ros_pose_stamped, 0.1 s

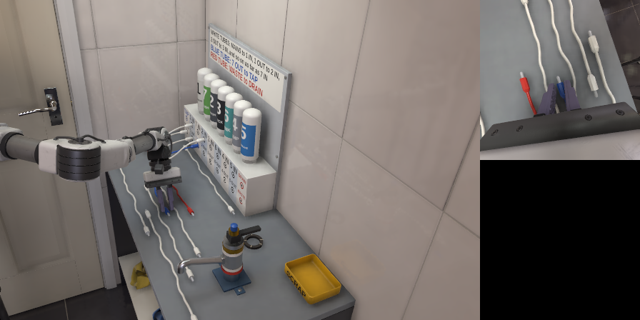R 712 -139 22, -4 -46 -89, -100 8 0, 18. Base. Camera 421 -1169 856, 40 75 -52, 90 -44 5
pose: {position: {x: 0.7117, y: -0.1390, z: 0.0223}, orientation: {x: 0.658, y: -0.715, z: 0.160, w: 0.174}}
gripper: {position: 0.0176}
base: {forward: 0.0000, left: 0.0000, turn_left: 0.000}

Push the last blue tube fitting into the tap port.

pose: {position: {x: 0.7107, y: -0.1370, z: 0.0163}, orientation: {x: 0.658, y: -0.715, z: 0.160, w: 0.173}}
base: {forward: 0.0001, left: 0.0000, turn_left: 0.000}
